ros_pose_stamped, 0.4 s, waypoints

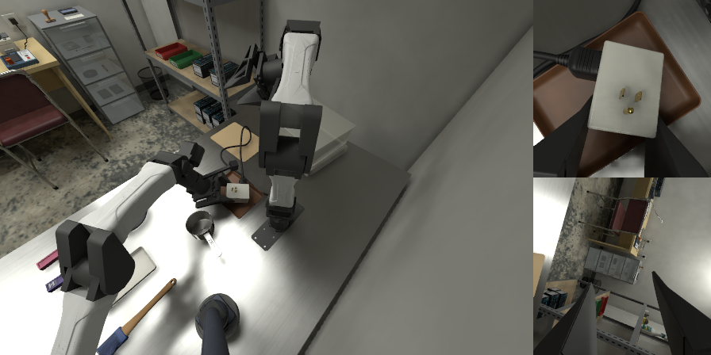R 299 -375 325, 84 42 -34, 13 45 88, 60. L 237 -258 40, -23 -41 -88, -73 68 -12, 55. Camera -110 -55 637, 41 -44 -80, -74 -68 0
right_pose: {position: {x: 0.2992, y: -0.3750, z: 0.3246}, orientation: {x: 0.301, y: 0.762, z: 0.427, w: 0.383}}
right_gripper: {position: 0.0604}
left_pose: {position: {x: 0.2369, y: -0.2581, z: 0.0395}, orientation: {x: 0.373, y: -0.896, z: 0.148, w: 0.191}}
left_gripper: {position: 0.0548}

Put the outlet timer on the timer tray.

right_pose: {position: {x: 0.2993, y: -0.3752, z: 0.3244}, orientation: {x: 0.301, y: 0.762, z: 0.426, w: 0.383}}
right_gripper: {position: 0.0603}
left_pose: {position: {x: 0.2365, y: -0.2605, z: 0.0389}, orientation: {x: 0.371, y: -0.895, z: 0.154, w: 0.196}}
left_gripper: {position: 0.0447}
